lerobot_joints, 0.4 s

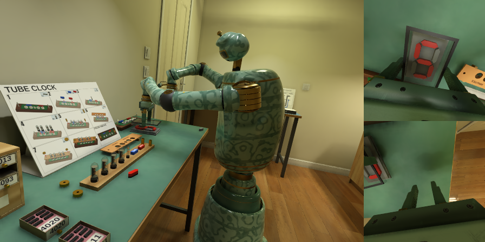R joints 137 55 -124 119 131 -92 87, 453 -264 122, 1 1 -100, -6 -100 -1, 34. L joints 90 -10 -72 57 111 -124 -77, 554 -79 59, 0 0 -100, 3 100 0, 98. Torso joints 232. Base. Camera 287 1032 365, 6 -97 -24, -99 -9 11
{"right_j1.pos": 137.0, "right_j2.pos": 55.4, "right_j3.pos": -123.7, "right_j4.pos": 119.2, "right_j5.pos": 131.5, "right_j6.pos": -91.6, "right_j7.pos": 87.4, "right_grip.pos": 31, "left_j1.pos": 89.8, "left_j2.pos": -9.6, "left_j3.pos": -71.6, "left_j4.pos": 56.6, "left_j5.pos": 111.0, "left_j6.pos": -123.5, "left_j7.pos": -76.7, "left_grip.pos": 89, "t1.pos": 232.0, "forward.pos": 0.0, "left.pos": 0.0, "turn_left.pos": 0.0}

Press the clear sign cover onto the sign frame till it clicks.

{"right_j1.pos": 137.0, "right_j2.pos": 55.4, "right_j3.pos": -123.7, "right_j4.pos": 119.1, "right_j5.pos": 131.5, "right_j6.pos": -91.6, "right_j7.pos": 87.4, "right_grip.pos": 31, "left_j1.pos": 88.8, "left_j2.pos": -9.9, "left_j3.pos": -71.4, "left_j4.pos": 55.7, "left_j5.pos": 109.0, "left_j6.pos": -122.4, "left_j7.pos": -79.9, "left_grip.pos": 83, "t1.pos": 232.1, "forward.pos": 0.0, "left.pos": -0.1, "turn_left.pos": 0.0}
